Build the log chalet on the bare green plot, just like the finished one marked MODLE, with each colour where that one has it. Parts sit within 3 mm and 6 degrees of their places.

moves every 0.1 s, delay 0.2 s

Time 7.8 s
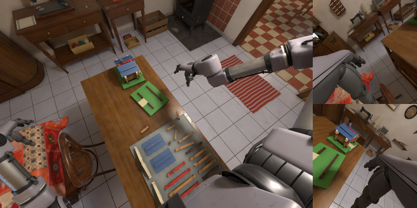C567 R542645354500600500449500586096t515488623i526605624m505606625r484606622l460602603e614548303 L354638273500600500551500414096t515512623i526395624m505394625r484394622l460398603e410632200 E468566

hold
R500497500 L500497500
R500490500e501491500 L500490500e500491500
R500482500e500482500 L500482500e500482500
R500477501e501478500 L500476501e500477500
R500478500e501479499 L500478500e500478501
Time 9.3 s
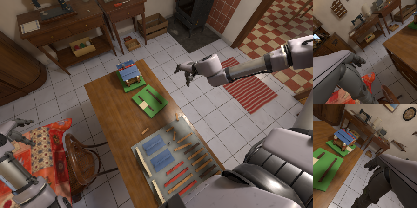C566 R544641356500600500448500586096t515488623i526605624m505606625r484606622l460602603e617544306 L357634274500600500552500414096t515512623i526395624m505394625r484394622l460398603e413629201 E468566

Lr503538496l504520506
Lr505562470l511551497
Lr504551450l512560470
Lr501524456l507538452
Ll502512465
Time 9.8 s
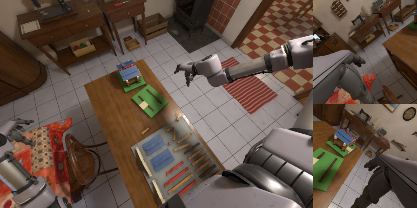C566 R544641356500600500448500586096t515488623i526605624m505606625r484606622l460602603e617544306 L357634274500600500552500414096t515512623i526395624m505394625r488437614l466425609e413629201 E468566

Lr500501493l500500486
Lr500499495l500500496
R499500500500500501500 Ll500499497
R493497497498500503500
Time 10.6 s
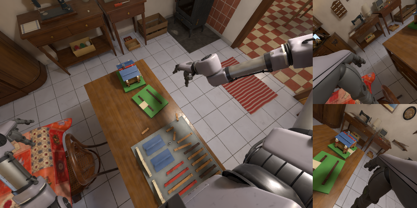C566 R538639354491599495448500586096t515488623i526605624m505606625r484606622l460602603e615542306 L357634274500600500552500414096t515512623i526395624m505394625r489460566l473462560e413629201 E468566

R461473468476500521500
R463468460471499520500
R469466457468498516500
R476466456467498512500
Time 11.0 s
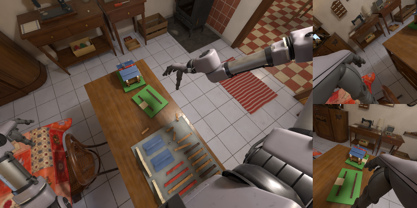C566 R523630342466589470448509585096t515488623i526605624m505606625r484606622l460602603e612538307 L357634274500600500552500414096t515512623i526395624m505394625r489460566l473462560e413629201 E468566

R484468458468497507500
R490470461470496503500
R495474468474497500500
R498480476480497499500
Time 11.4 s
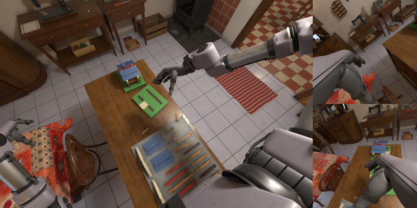C566 R510612320454554430441541570096t515488623i526605624m505606625r484606622l460602603e607531306 L357634274500600500552500414096t515512623i526395624m505394625r489460566l473462560e413629201 E468566

R500487484487498499500
R500494493493499499500
hold
hold
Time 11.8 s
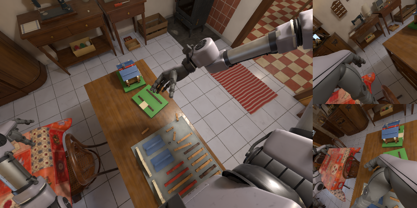C566 R510604310457535417440557556096t515488623i526605624m505606625r484606622l460602603e606529306 L357634274500600500552500414096t515512623i526395624m505394625r489460566l473462560e413629201 E468566

R501500500
hold
B500498501
B500494503
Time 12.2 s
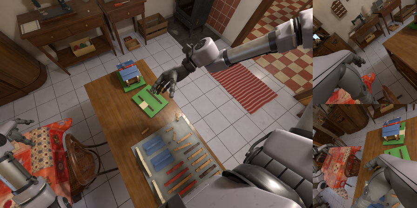C566 R510604310457533416440559554096t515488623i526605624m505606625r484606622l460602603e606529306 L357634274500600500552500414096t515512623i526395624m505394625r489460566l473462560e413629201 E468566

B500488507
B501480510
B501473514
B501468517
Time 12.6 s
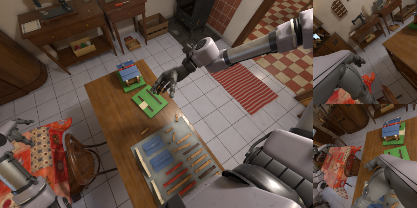C566 R505603308458533415439559553096t515488623i526605624m505606625r484606622l460602603e602528307 L353633269500600500553500415096t515512623i526395624m505394625r489460566l473462560e412628198 E468566

R500500500 B502462520
B502456523
B502451525
B503446528
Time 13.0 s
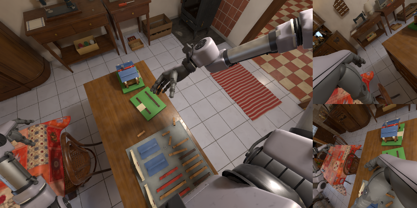C566 R510602311458533415439559553096t515488623i526605624m505606625r484606622l460602603e606527308 L358632272500600500553500415096t515512623i526395624m505394625r489460566l473462560e415627201 E468566

B503442530
B504438533
B504437533
B504433535
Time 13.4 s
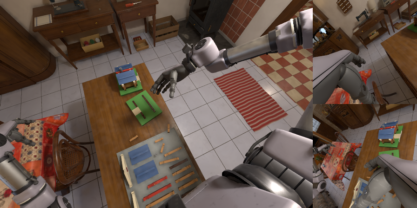C565 R509601313459533415439559553096t515488623i526605624m505606625r484606622l460602603e605526311 L356631273500600500553500415096t515512623i526395624m505394625r489460566l473462560e414626202 E468566

B504431536
B504429537
B504429537
B504428538
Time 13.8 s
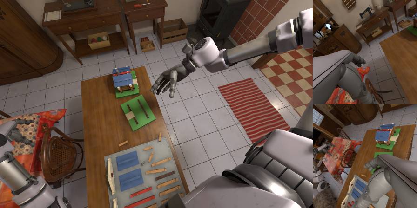C566 R510604316460533415438559552096t515488623i526605624m505606625r484606622l460602603e608528318 L358634276500600500554500416096t515512623i526395624m505394625r489460566l473462560e420628205 E468566

B504429538
B504432536
B504434535
B504435534
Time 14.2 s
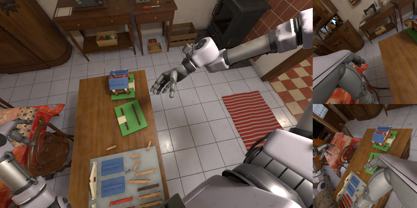C566 R506608311459533415439559553096t515488623i526605624m505606625r484606622l460602603e602532309 L354638271500600500554500416096t515512623i526395624m505394625r489460566l473462560e412632200 E468566

B504439532
B504440531
B503445529
B502450527
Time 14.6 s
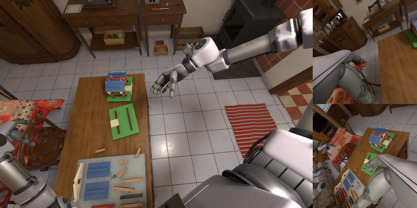C567 R508606313459533415438559553096t515488623i526605624m505606625r484606622l460602603e604530311 L356635273500600500554500416096t515512623i526395624m505394625r489460566l473462560e414630201 E468566

B502456523
B502461520
B501467517
B501473515
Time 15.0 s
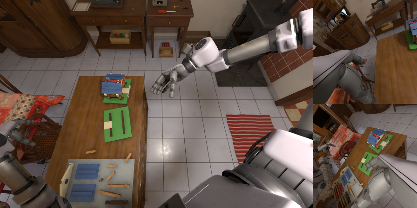C567 R505603310458533415439559553096t515488623i526605624m505606625r484606622l460602603e600528307 L352633271500600500553500415096t515512623i526395624m505394625r489460566l473462560e409628199 E468566

B501479511
B501486507
B500493504
hold
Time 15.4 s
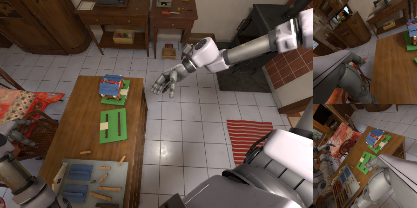C566 R506603311458533416439559553096t515488623i526605624m505606625r484606622l460602603e602528309 L354633273500600500553500415096t515512623i526395624m505394625r489460566l473462560e411628201 E468566

B500499500
B500498501
B500497502
B500496502
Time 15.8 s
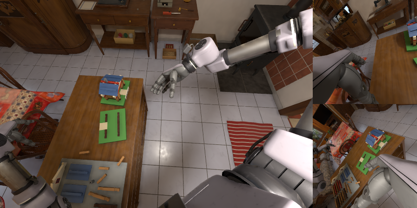C566 R507603308457533416440559554096t515488623i526605624m505606625r484606622l460602603e603528305 L354633272500600500552500415096t515512623i526395624m505394625r489460566l473462560e410628199 E468566

B500495502
B500495503
B500494503
B500493503
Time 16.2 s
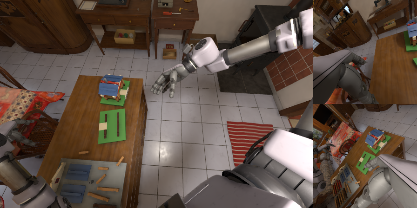C566 R507603309457533416440559554096t515488623i526605624m505606625r484606622l460602603e603528305 L354633272500600500552500415096t515512623i526395624m505394625r489460566l473462560e411628199 E468566

B500492504
B501492505
B501491505
B500491505
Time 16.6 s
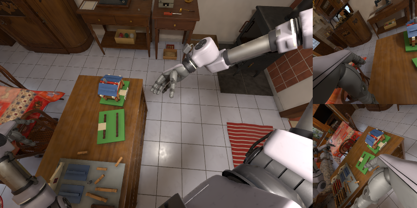C566 R503604307457533416440559554096t515488623i526605624m505606625r484606622l460602603e599529304 L350634271500600500552500415096t515512623i526395624m505394625r489460566l473462560e407629198 E468566

B500491505
B500490505
B500489505
B500489505
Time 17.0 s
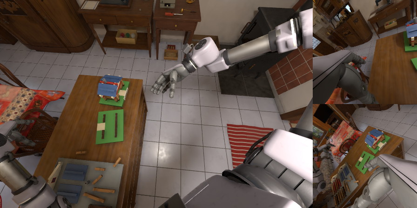C566 R506604307458533416439559554096t515488623i526605624m505606625r484606622l460602603e602528304 L353634269500600500553500415096t515512623i526395624m505394625r489460566l473462560e410628197 E468566

B501490505
B501490506
B500490506
B500489506
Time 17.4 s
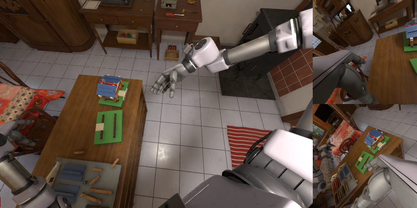C566 R508602309457533416440559554096t515488623i526605624m505606625r484606622l460602603e604527306 L355632273500600500552500415096t515512623i526395624m505394625r489460566l473462560e412627200 E468566

B500489505
B500490505
B500491505
B501491505
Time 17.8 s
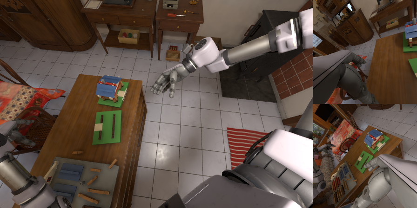C566 R510606313458533416439559554096t515488623i526605624m505606625r484606622l460602603e606531311 L357636276500600500553500415096t515512623i526395624m505394625r489460566l473462560e415631203 E468566

B501491504
B500492504
B500493504
B500494504
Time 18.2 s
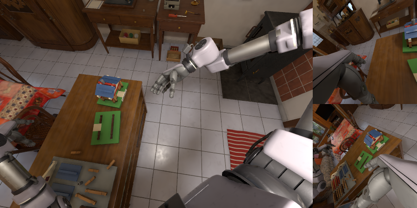C566 R504605308459533415439559553096t515488623i526605624m505606625r484606622l460602603e600530305 L352635268500600500553500415096t515512623i526395624m505394625r489460566l473462560e410630197 E468566

B500494503
B500495502
B500496502
B500497502
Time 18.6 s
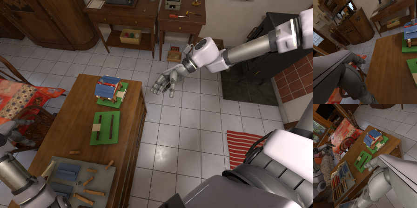C566 R507598312457533416440559554096t515488623i526605624m505606625r484606622l460602603e603523308 L354628276500600500552500414096t515512623i526395624m505394625r489460566l473462560e411623203 E468566

B500497501
hold
B500499501
hold
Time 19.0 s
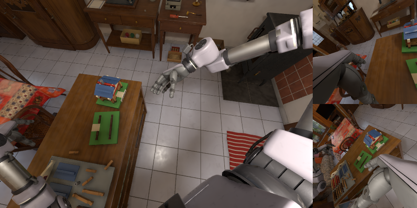C566 R506604312458533416439559553096t515488623i526605624m505606625r484606622l460602603e602529309 L354634274500600500553500415096t515512623i526395624m505394625r489460566l473462560e411629202 E468566

hold
hold
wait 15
E506500
E526501
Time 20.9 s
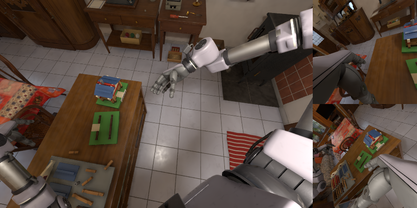C566 R506604312458533416439559553096t515488623i526605624m505606625r484606622l460602603e602529309 L354634274500600500553500415096t515512623i526395624m505394625r489460566l473462560e411629202 E468566

E556502
E589504
E617505
E635506
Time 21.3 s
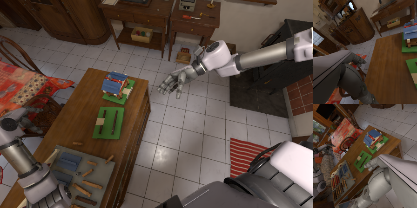C566 R513604311450533420444559559096t515488623i526605624m505606625r484606622l460602603e608529299 L358634288500600500545500410096t515512623i526395624m505394625r489460566l473462560e408629211 E477567

E640506
E632505
E612504
E581503
